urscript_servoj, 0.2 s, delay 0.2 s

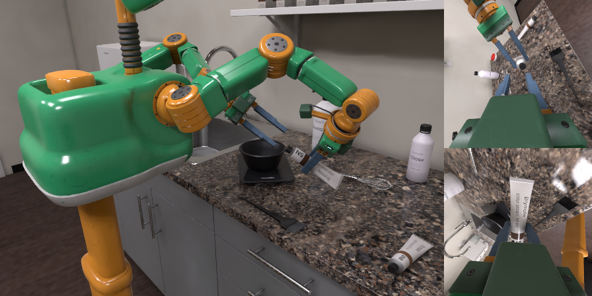R joints 115 5 119 90 77 98 162, 361 -262 139, 17 61 -78, -87 -27 -41, 34. L joints 112 2 -104 116 -135 45 -150, 333 -181 198, 42 -70 -58, -73 13 -67, 34. Torso joints 874. Camera -282 -721 493, 58 72 -37, 77 -64 -4
servoj([2.0084, 0.0881, 2.0796, 1.5691, 1.3449, 1.7058, 2.8238]) # right
rq_move(148) # right
servoj([1.9624, 0.0281, -1.8233, 2.0282, -2.3630, 0.7937, -2.6258]) # left
rq_move(147) # left
set_torso([0.874])

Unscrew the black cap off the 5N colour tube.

servoj([2.0220, 0.0718, 2.0955, 1.6179, 1.3708, 1.7177, 2.8817]) # right
rq_move(158) # right
servoj([1.9800, 0.0110, -1.8433, 2.0319, -2.3898, 0.7864, -2.6689]) # left
